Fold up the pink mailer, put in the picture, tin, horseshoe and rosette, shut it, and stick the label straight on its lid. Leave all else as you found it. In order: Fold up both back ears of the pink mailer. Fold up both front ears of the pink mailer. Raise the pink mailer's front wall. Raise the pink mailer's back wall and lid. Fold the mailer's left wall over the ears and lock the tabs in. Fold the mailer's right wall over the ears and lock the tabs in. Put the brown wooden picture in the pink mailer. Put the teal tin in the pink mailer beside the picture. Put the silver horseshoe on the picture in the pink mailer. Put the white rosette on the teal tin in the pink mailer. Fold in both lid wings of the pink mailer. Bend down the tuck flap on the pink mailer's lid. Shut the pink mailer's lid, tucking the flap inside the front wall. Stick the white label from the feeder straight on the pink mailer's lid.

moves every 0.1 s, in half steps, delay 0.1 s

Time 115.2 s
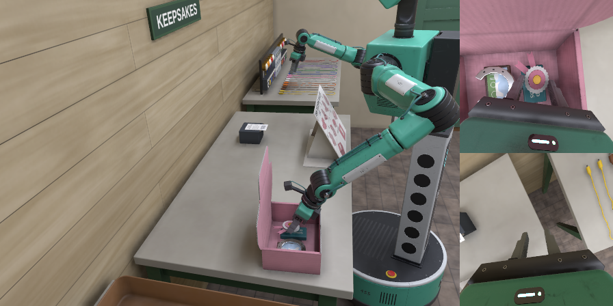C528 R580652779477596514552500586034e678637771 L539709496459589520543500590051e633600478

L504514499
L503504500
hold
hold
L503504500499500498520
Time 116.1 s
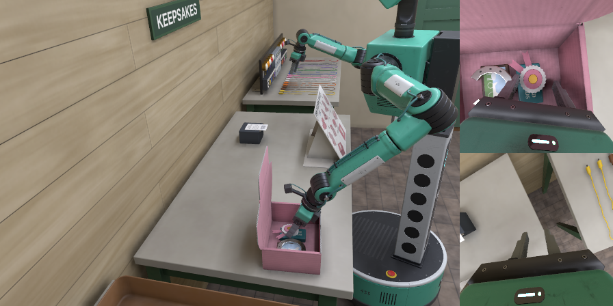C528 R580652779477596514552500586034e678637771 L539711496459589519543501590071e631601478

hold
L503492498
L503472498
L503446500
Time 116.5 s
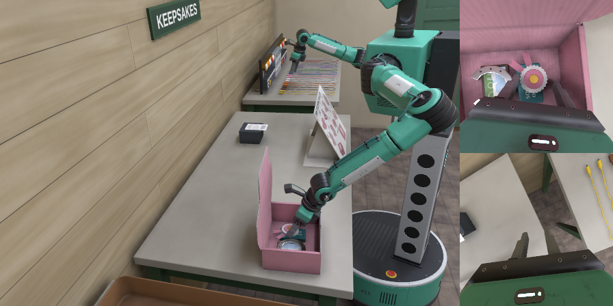C528 R580652779477596514552500586034e678637771 L539711496459589519543501590071e631601478

L504422502e535470504
L506412508500502500500
L510412520500504500500
L518420541500510500500
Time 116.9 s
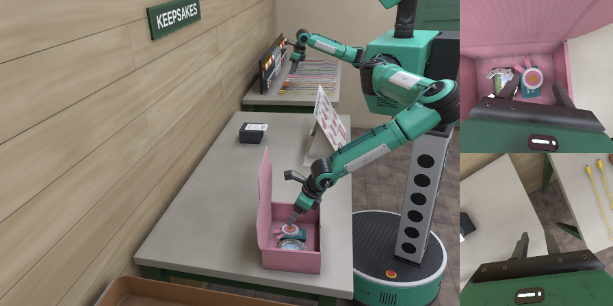C528 R580652779477596514552500586034e678637771 L539696497459589520544500590071e638594479

L528428569499520498500
L536442590498528497500
L538462601496530495500
L535474606496530495500e481476504
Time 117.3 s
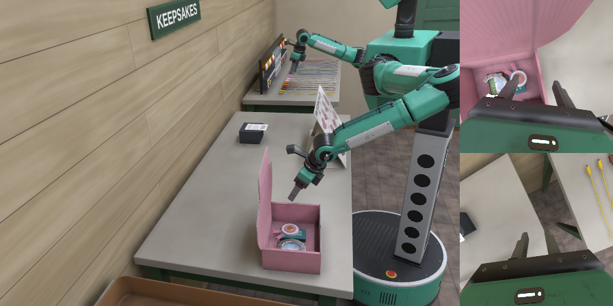C528 R580652779477596514552500586034e678637771 L544681510464590524556501583071e644584481

L524482608496530495500e464486499
L510486599496528495500e448494496
L496490582498524497500
L491492556499516498500
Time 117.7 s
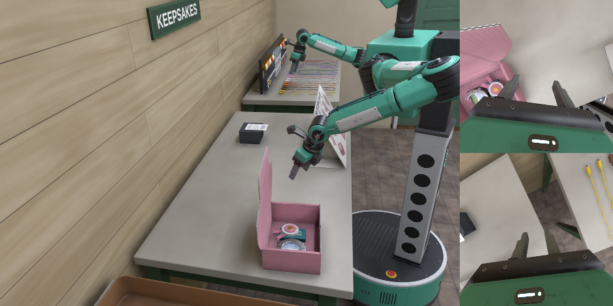C528 R580652779477596514552500586034e678637771 L549676534473592527573501569071e636580482

L498496524
L504498505502502499500
hold
hold
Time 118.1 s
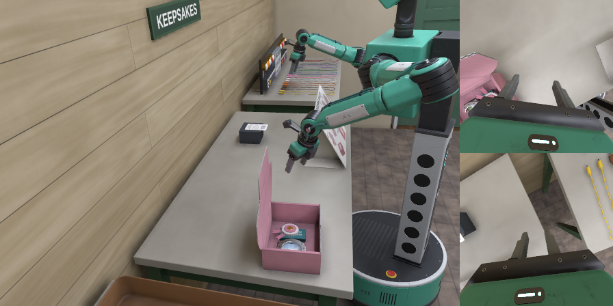C528 R580652779477596514552500586034e678637771 L548676541476593529578500563071e630580481

B499501500
B497506502
B495512505
B492518508
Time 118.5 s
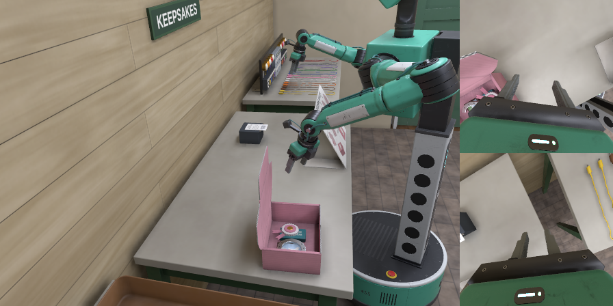C528 R580652779476596514551500586034e678637770 L548675540477593529578500563071e630580480

B489524511
B486530513
B484536515
B481540518
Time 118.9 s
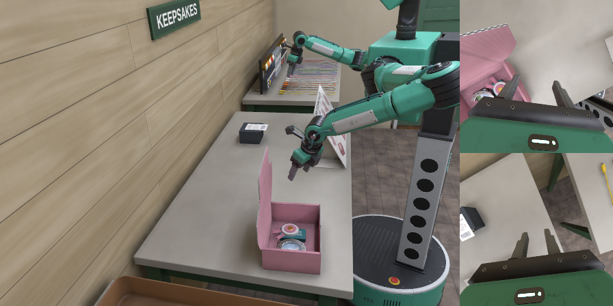C528 R573652764476596513549500587034e671637759 L549675525476593528576500565071e633580467

B479544520
B477549522
B475554523
B473557525
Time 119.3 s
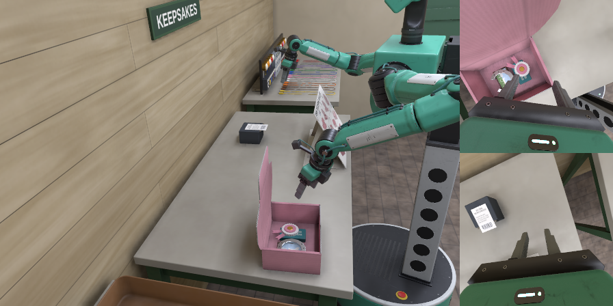C528 R560652736475596512543500590034e659637737 L551675496474593527572500570071e638580444

B472559526
B471561527
B470563528
B469564529
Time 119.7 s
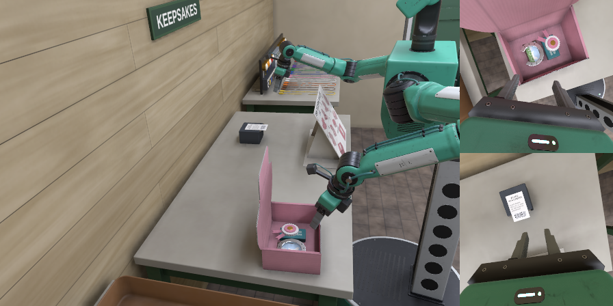C528 R546652698474596510536500593034e644637707 L556676458472593525566500575071e647580413

L502498499 B469565529
B469565528
B469564528
B470561527
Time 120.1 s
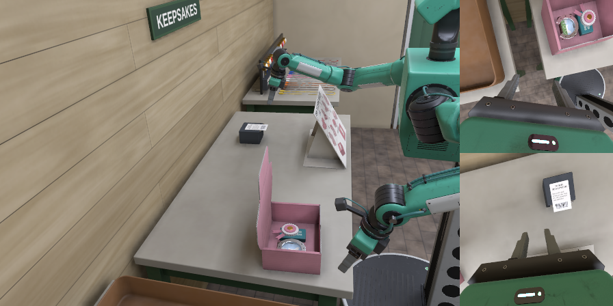C528 R534652654474596508528500596034e631637672 L565676416470593522559500581071e661580379

B472559526
B473558525
B474555524
B476551523
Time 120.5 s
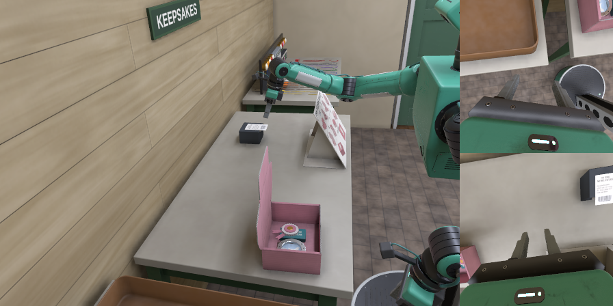C528 R527652613473596506520500598034e622637638 L577675378468593520552500585071e675580349

B478548522
B480542518
B483536516
B485532514
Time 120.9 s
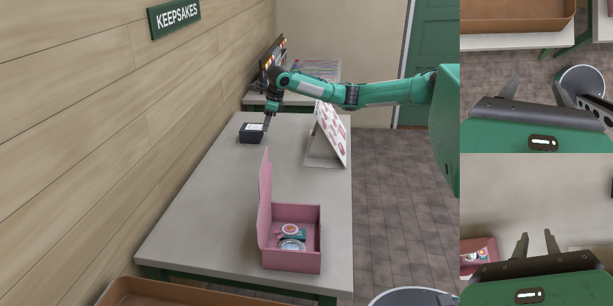C528 R524651579473596504513500599034e617637611 L589676348467593518546500589071e689580326

B488527512
B490521509
B493514506
B496509504
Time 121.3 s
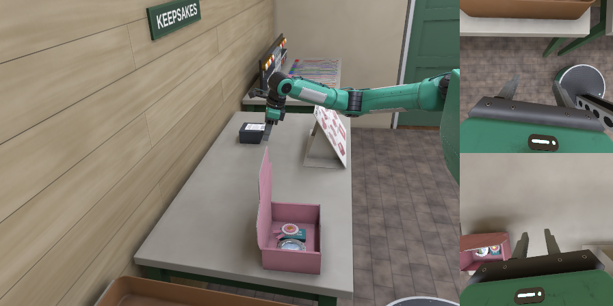C528 R523652560473596503510500600034e615637596 L597676332466593516543500590071e697580314

hold
hold
hold
hold
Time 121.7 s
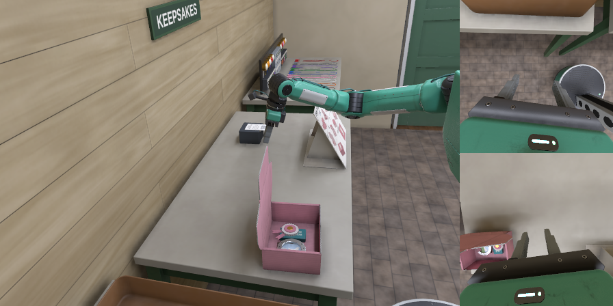C528 R523652557473596503509500600034e615637593 L598676329466593516542500591071e699580311

hold
R505494485500478500506 L486492523500508500468
R505492471500454500500 L466486549498516500500
R505490459500436498500 L449482570498522498500
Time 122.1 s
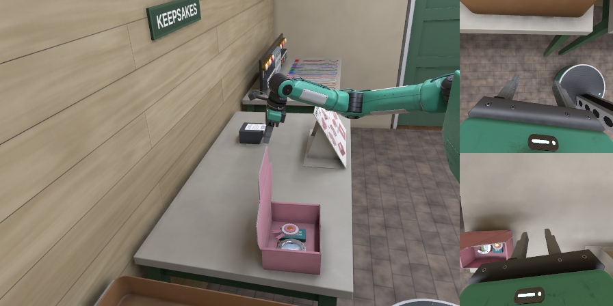C528 R523651556473596501502500600041e614637593 L597675331466593517544500590064e697581310

R507488446500422498500 L440480584498526498500
R508488442500416498500 L435478591498530498500e402540460
R510488439502412500500 L433476593498530498500
R510486439502412500500 L433474595498530498500
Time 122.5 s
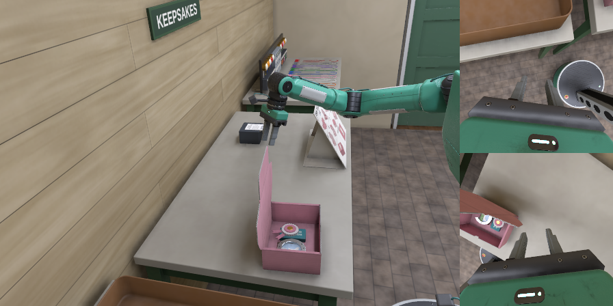C528 R524649545477596486448500586040e612635591 L584671349472594521561501579039e679586303

R508486444500412498500 L432474597498530498500
R506494452500420498500 L431476595500530498500
R506506462500436500500e479480485 L431476593500530498500
R505524469500462500500e491482497 L433474595498530500500
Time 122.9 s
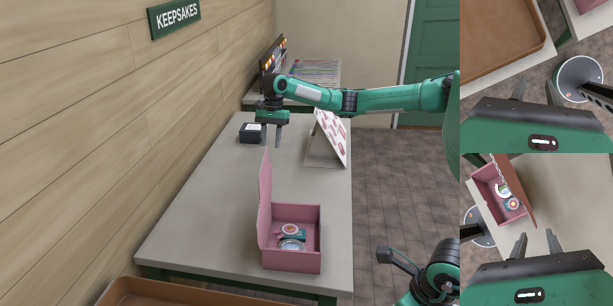C528 R525647532491597476407500537040e605633586 L568666369479594526578500563039e651597298

R504540475500486502500 L433474595498530500500
R502554479 L433474595498530500500
R499556484 L433474595498530500500e365540552
R500552488 L431476595496530501500
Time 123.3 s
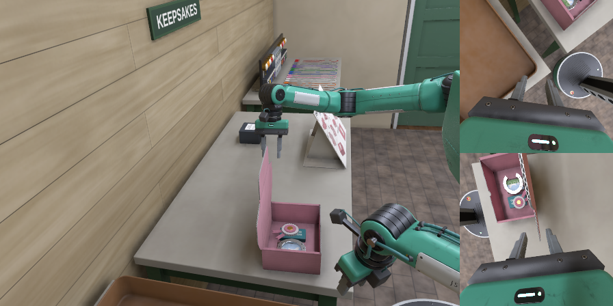C528 R525656526494597475402499520040e604633585 L553661390486595529590500543039e621610304

R501542492 L433476593496530501500
R501524496 L433476595498530500500
R504506497 L433474595498530500500
L433474593496530501500
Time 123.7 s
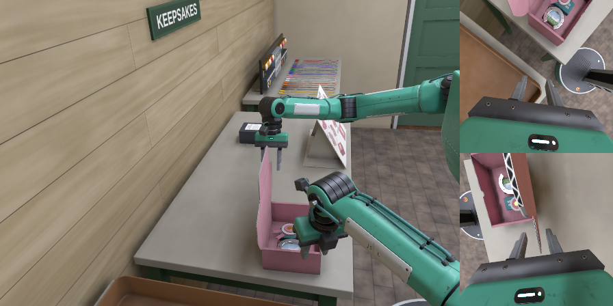C528 R525665524494597475402499520040e605637584 L537656411494596529598500521039e593616319

L433474593496530501500e408498599
L435476593498528500500e418490602
R502498502 L437478590498528502500e427486604
L443488581498528502500
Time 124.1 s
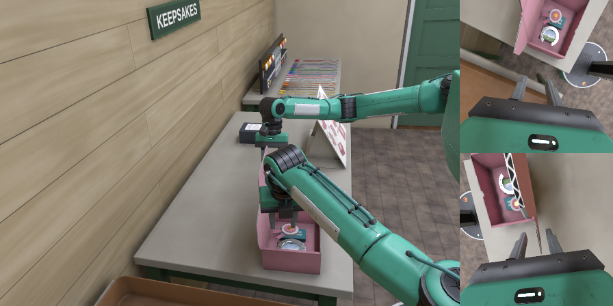C528 R525665523494597475402499520040e605637584 L522651432501596527600499498039e573616341

L455502569498524500500
L471520552498514502500
L486538535
L498550521500500502500
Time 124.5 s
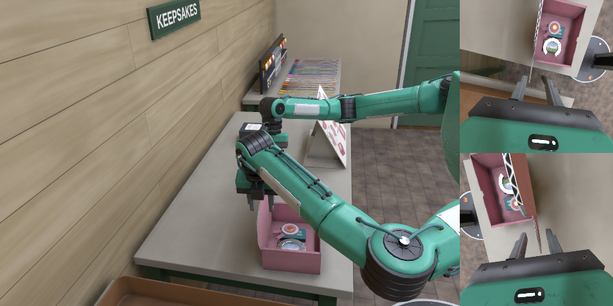C528 R525665524494597475402499520040e605638584 L511651448506597525598500480039e563615360

L503554516
L504552511
L504542510
L503522506
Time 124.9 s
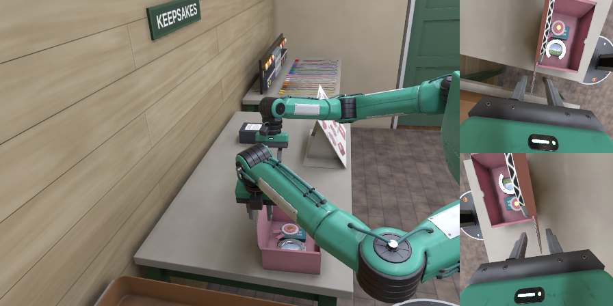C528 R525665524494597475402499520040e605638584 L511663452505597525598500480039e562621363

hold
hold
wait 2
L502500498
hold
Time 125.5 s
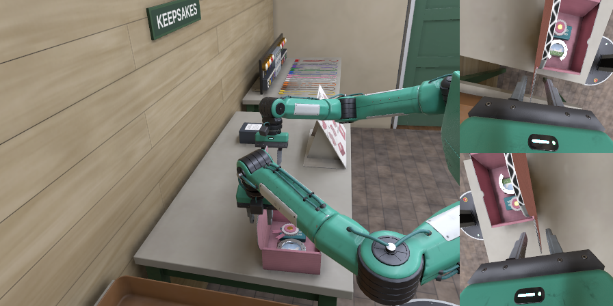C528 R525665524494597475402499520040e605638584 L511666453505597525598500480039e562622363

R502496498
hold
hold
hold
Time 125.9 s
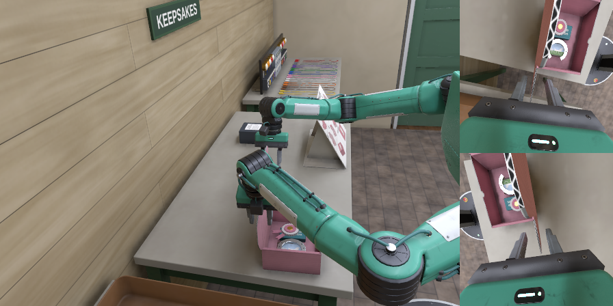C528 R525665523494597475402499520040e605638584 L511666452505597525598500480039e562622363

R502500498500500500460 L502498502500500500460
R500502498 L500498502
R500500498 L500498502
hold
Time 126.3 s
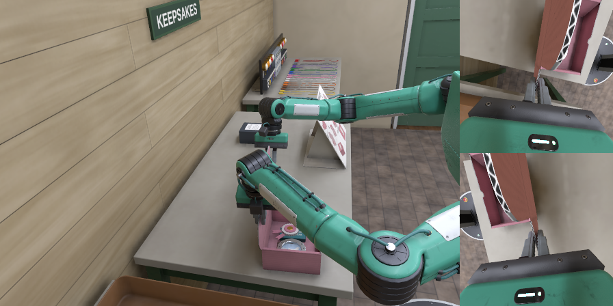C528 R524665523494597475402500520003e605638583 L510666453505597525598500480002e562622363

hold
R502498498500502500500 L502498502500498500500
R506498497500514500500 L506498501500486500500
R511498494500530500500 L512498500500470502500
R515498491500544502500 L516498501500456502500e506500487
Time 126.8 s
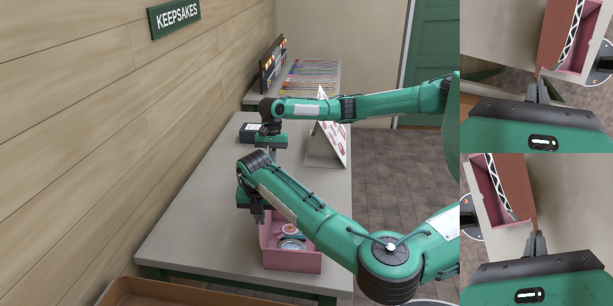C528 R524665523494597475402500522002e605638584 L510666453505597525598500483002e562622363

R517498491500554500500 L519498503500446500500e506496487
R516498487500558500500 L521498504502442500500
R516498485500560500500 L519498507502440500500
R516498485498558500500 L520498509500442500500
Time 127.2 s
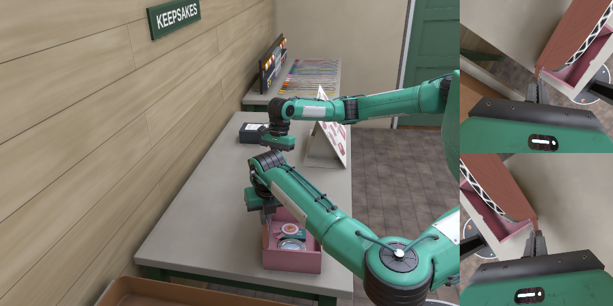C528 R527665522484597479419499559002e609640586 L514667453493597525597501523002e564622358

R515500483498558502500 L520498511500442502500
R517500481499558504500 L522500512503442504500
R519500478499558506500 L524500512505442507500
R520502476498556511500 L527502514506442509500e497508509
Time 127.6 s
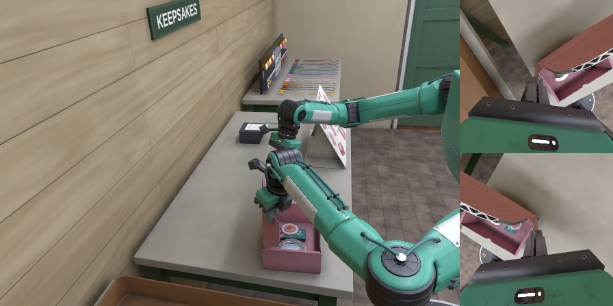C528 R530665520476596487448499585002e610644585 L517667454483596521581501558002e565623358

R522504476498556514500e500520488 L529504513508444513500e497508509
R522506476497554519500 L529506513511446516500
R524508475496552521500 L531508513514448520500
R530514474495546529500 L539514512517454526500
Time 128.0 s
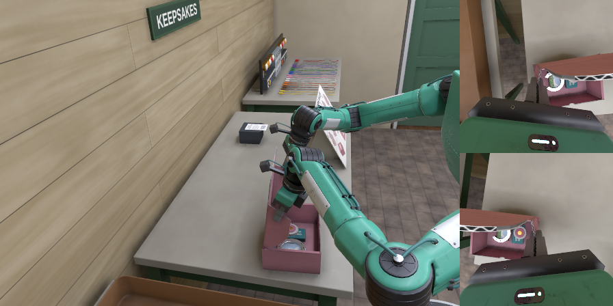C528 R534667515462592501495497600002e610648583 L523668456465592514544503590002e565626359

R538520475497536539500 L542522509518462535500
R543530478500524547500 L545530504518474544500
R543536480505514550500 L547538500517486548500
R544544482507506554500e557544512 L546546498515494552500e529558489
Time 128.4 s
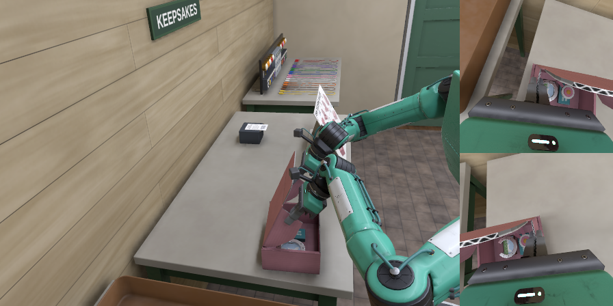C528 R541670512442581513524502597002e617658581 L530672457442581510516499599002e567635359

R542550485510500555500e561540514 L542550497514500554500e531560491
R536554488512496555500 L536554498512502555500e534566496
R530552489513496552500 L530554499511502553500e533564504
R524544488510496543500 L524544500508502545500e526552510
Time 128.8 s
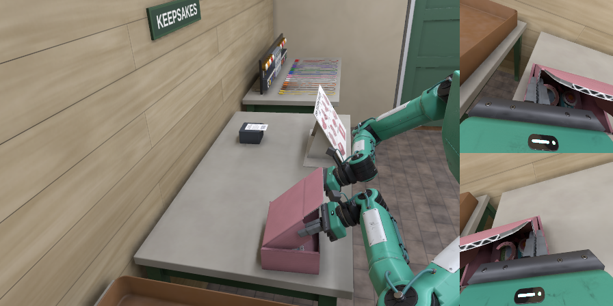C528 R549682509413545521527507596002e631668584 L539683456412545515513493599002e574648356

R516530489507498529500 L517530503505502530500e518536511
R507506493503498506500 L507506505501500506500e503510508
R497480494497498482500 L499482506495500485500e488482502
R487462496494498467500 L491464506493502469500e477462498
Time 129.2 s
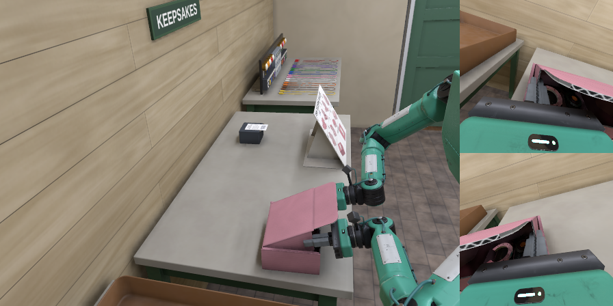C528 R552689509406524523525508596002e637673583 L542690455404525516515492599002e578656357

R481456497493498461500 L485458507491502461500e473454499
R477452498493498459500 L479454510491502459500e470450503
R478454500493500461500 L479456510491502461500e472452505
R483462497495498470500 L485464509492502469500e477460508
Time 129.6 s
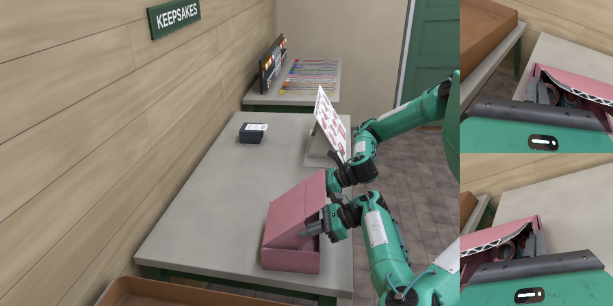C528 R549680509417552520527506596003e628667584 L538681456416552514512493599002e573646357

R487472496496498478500 L491474508494502479500
R495482495 L499484506496502490500
R501490496502498498500
hold
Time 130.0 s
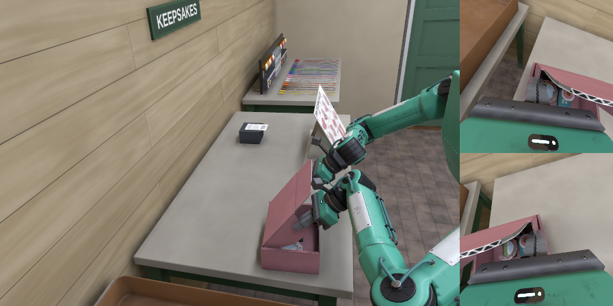C528 R546675510428567517528505596002e622663582 L535676457427567512511495599002e570640358

R501496494
R501496494500498502518 L503498506500504500518
hold
hold
